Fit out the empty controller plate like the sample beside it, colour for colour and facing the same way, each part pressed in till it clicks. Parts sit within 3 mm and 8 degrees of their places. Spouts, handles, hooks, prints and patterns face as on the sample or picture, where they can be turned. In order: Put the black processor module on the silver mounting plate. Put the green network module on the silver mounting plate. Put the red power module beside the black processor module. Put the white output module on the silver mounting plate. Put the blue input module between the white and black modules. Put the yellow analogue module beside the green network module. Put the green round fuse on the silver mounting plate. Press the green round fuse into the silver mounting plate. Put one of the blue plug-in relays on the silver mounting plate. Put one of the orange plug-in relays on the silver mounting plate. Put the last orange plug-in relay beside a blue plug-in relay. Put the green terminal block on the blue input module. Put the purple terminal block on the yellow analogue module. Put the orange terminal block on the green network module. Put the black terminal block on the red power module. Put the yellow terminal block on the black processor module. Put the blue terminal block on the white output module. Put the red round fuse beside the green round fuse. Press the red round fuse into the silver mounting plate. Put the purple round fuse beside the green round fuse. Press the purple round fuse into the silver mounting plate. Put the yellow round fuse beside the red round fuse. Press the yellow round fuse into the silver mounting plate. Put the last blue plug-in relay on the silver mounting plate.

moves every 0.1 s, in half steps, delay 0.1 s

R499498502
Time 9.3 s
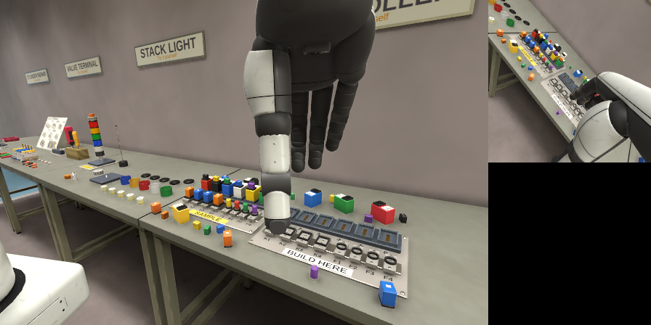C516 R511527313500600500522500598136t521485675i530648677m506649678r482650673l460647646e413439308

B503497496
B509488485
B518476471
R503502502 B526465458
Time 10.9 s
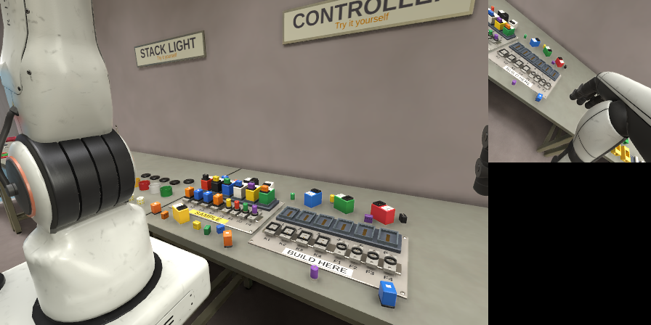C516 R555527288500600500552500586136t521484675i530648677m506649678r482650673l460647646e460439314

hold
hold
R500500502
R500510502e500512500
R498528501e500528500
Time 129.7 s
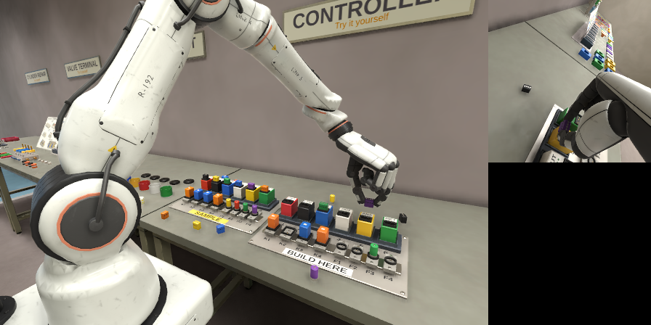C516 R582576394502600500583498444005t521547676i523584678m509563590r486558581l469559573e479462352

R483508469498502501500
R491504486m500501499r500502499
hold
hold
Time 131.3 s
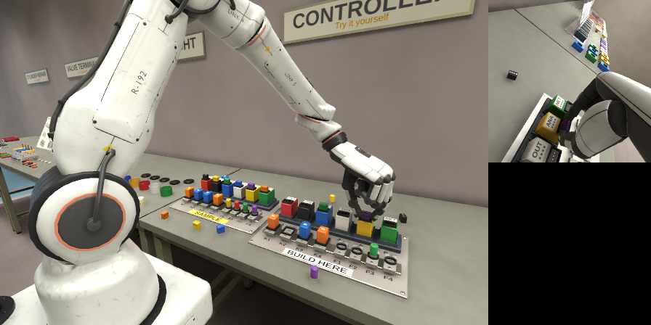C516 R578581389502600496582496443006t521547676i523584678m509564589r486561580l469559572e480462353

R495518495t501512497i501487496
R495508495t500501500i500499500
R497504495t500499500i500501500
R497500495t500499500i500501500
R497498497t500498500i500502500
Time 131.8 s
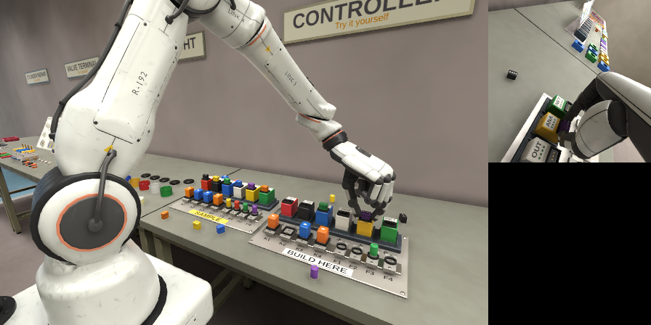C516 R578581389501600496582497443008t521546676i523586678m509564589r486561580l469559572e480462352

R497494497t500498500i500502500
R494474499t499491500i499510500m500497504r500497504l500498504
R485452503t500490500i499512500m500499505r500496505
R454450514500498500500i499509500m500499511r500498509l501498508
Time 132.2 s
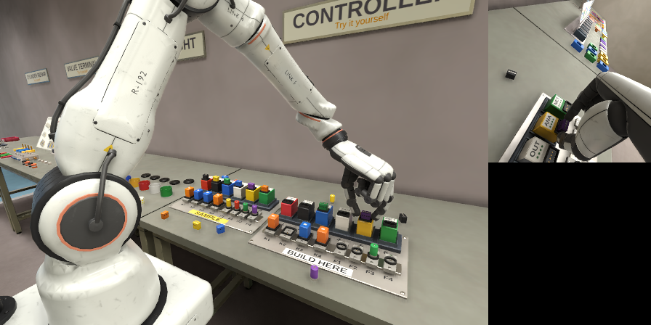C516 R577577389501600496582497442018t521539676i522593678m509562591r486559582l469558575e477460351

R419466522r500499506
R399484527500498500500m499499508r500498504l500500504
R394496530502498500500m499499505r500500503l500500502
R395506528501498502500i500499500m500500503r500500503l500500502
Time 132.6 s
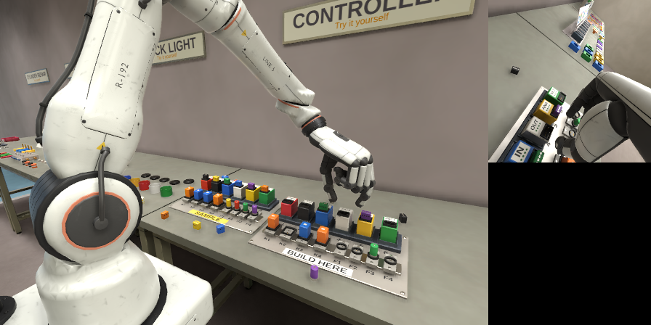C516 R563571393502600496582496444025t521534676i522600678m509562601r486557590l469557581e468456348

R393512528m500501502
R394514530501498502500r500500502l501499502
R394516530
R394514530501498504500m500500501
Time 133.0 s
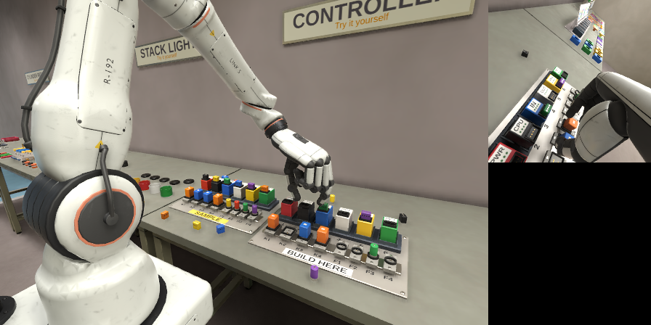C516 R540573400502600497583496445026t521534676i522600678m509562605r486557593l469556584e459454345

R392516530501496504500
R395516528
R394514530
R394514530501498504500
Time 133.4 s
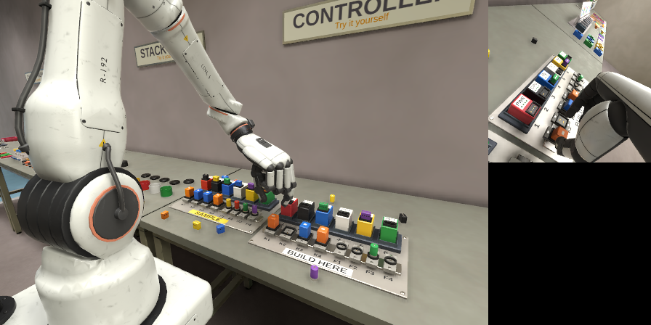C516 R514577407502600497584497446025t521534676i522599678m509562605r486557594l470555584e452453345

R394516530
R395516528501498504500
R394516530
R394514530503498505500
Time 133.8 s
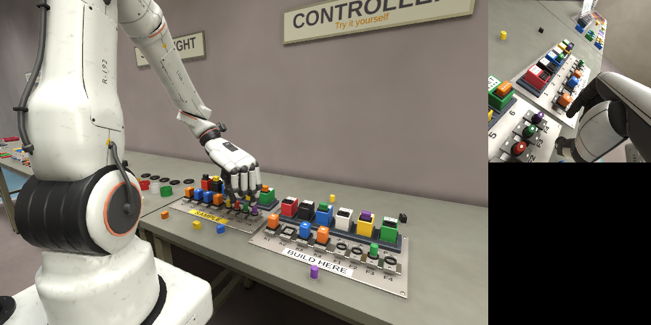C516 R494580413502600498585497447025t521534676i522599678m509562605r486557594l470555584e449453348

R394516530
R396514529501496504500
R396514529
R394514530501498504500
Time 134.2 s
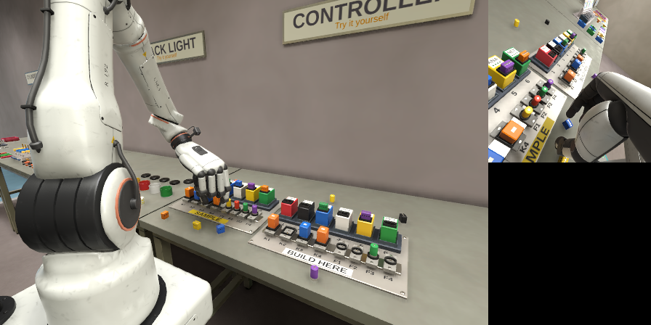C516 R469583421502600499586497449025t521534676i522599678m509562605r486557594l470555584e441456355

R394516530
R392516530503498505500
R396514531
R407516527501498504500
